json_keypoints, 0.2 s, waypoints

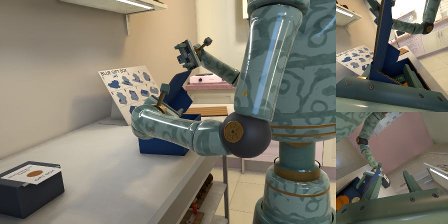R 371 -76 1166, -6 100 0, 36 2 93, 60. L 386 21 1007, 7 -100 1, -80 -6 -60, 65. Base. Camera 33 823 1173, 41 -89 -21, -91 -40 -8
{"right": {"points": [378.5, -196.2, 1166.6, 357.0, -77.3, 1129.0, 385.5, -75.5, 1203.7]}, "left": {"points": [377.8, 140.2, 1005.7, 352.2, 17.9, 981.5, 420.2, 23.2, 1032.6]}, "base": [0.0, 0.0, 0.000]}

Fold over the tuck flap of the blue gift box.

{"right": {"points": [371.9, -190.4, 1157.6, 350.2, -72.0, 1118.8, 379.2, -69.3, 1193.3]}, "left": {"points": [377.8, 140.8, 1004.4, 352.8, 18.5, 981.1, 419.5, 23.8, 1030.8]}}
